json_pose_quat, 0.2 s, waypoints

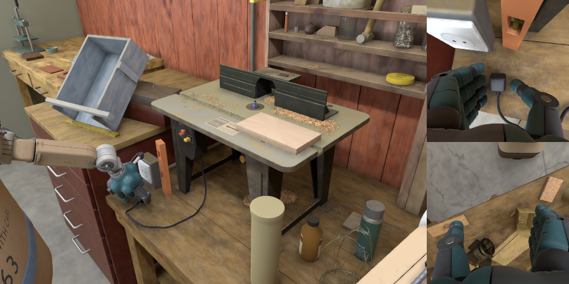R 663 -241 309, 0 0 -100, 0 100 0, 156, tips 0 -96 181, 43 93 184, 14 93 184, -14 93 184, -43 93 184. L 312 696 46, 32 30 -90, 55 -83 -8, 56, tips 0 43 180, 43 -39 184, 14 -39 184, -14 -39 184, -43 -39 184. Camera 306 -434 869, 24 84 -48, 95 -30 -5
{"right": {"position": [0.663, -0.241, 0.309], "rotation": [0.001, 0.000, -1.000, 0.001], "gripper": 0.156, "thumb": [0.000, -0.096, 0.181], "index": [0.043, 0.093, 0.184], "middle": [0.014, 0.093, 0.184], "ring": [-0.014, 0.093, 0.184], "little": [-0.043, 0.093, 0.184]}, "left": {"position": [0.312, 0.696, 0.046], "rotation": [0.102, -0.935, -0.274, -0.200], "gripper": 0.056, "thumb": [0.000, 0.043, 0.180], "index": [0.043, -0.039, 0.184], "middle": [0.014, -0.039, 0.184], "ring": [-0.014, -0.039, 0.184], "little": [-0.043, -0.039, 0.184]}}

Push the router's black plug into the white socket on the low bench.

{"left": {"position": [0.312, 0.696, 0.047], "rotation": [0.103, -0.935, -0.274, -0.201], "gripper": 0.036, "thumb": [0.000, 0.031, 0.180], "index": [0.043, -0.027, 0.184], "middle": [0.014, -0.027, 0.184], "ring": [-0.014, -0.027, 0.184], "little": [-0.043, -0.027, 0.184]}}
